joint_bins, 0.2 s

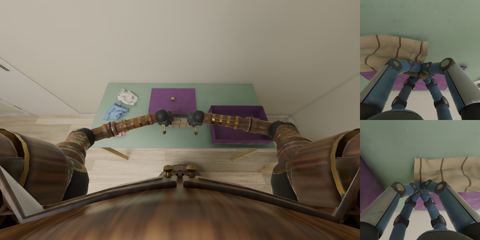R joints 52 53 -122 110 18 -73 35, 580 -117 883, 42 0 -91, 65 70 29, 5, tips 0 -12 180, 12 -1 179, -1 13 180, -13 0 180. L joints 55 48 -119 109 17 -75 28, 586 114 882, 42 0 -91, -64 71 -29, 6, tips 0 13 175, 13 1 173, 0 -12 173, -13 1 173. Torso joints 561. Base. Head 0 62. Camera 101 0 1786, 47 0 -89, 0 -100 0

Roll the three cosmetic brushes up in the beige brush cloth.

130 126 125 126 108 132 134 0 128 128 128 128 128 128 128 128 128 128 128 128 130 126 124 126 108 134 134 1 128 128 128 128 128 128 128 128 128 128 128 128 128 128 128 128 128 128
